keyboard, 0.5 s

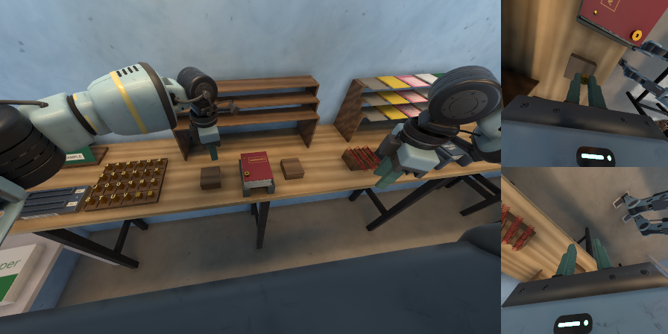R 326 332 253, 0 100 -1, -36 -1 -93, 32. L -117 374 378, 1 100 0, 31 0 -95, 15. Base. Head -8 49. Camera 1372, 0 76 65, 100 0 0

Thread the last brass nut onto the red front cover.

L> d73 r6 w28 q19 x15
